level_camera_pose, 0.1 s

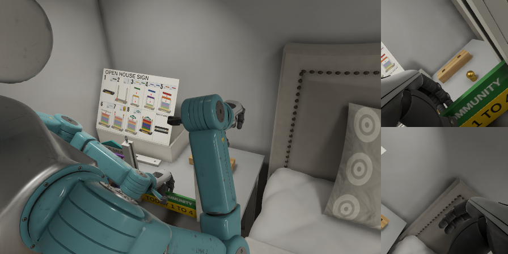R 81 432 611, 17 95 27, 49 -32 81, 49, tips 15 15 124, 24 78 125, 7 78 126. L -128 769 736, 7 98 17, -37 19 -91, 12, tips 15 -33 124, 24 -60 125, 6 -60 125. Base. Camera 1613, -3 55 83, 100 6 0
R520608403517595527549468581049t500500500i500500500m500500500 L468692434507598517463519409012t500500500i500500500m500500500 B500500500

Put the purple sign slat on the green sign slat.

L468686434
